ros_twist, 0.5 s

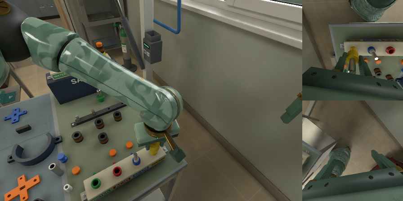R 405 -369 1079, 0 0 -100, -1 -100 0, 110. L 381 17 940, 13 6 -99, -37 93 0, 35. Base. Head 5 45. Camera 152 7 1365, 70 6 -71, 9 -100 0

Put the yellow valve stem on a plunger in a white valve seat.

right_twist: {linear: {x: 0.000, y: 0.000, z: 0.000}, angular: {x: 0.00, y: 0.00, z: 0.00}}
right_gripper: {position: 0.110}
left_twist: {linear: {x: -0.001, y: 0.001, z: -0.054}, angular: {x: 0.00, y: 0.00, z: 0.00}}
left_gripper: {position: 0.024}
cmd_vel: {linear: {x: 0.000, y: 0.000}, angular: {z: 0.000}}
head: {pan: 0.00, tilt: 0.00}
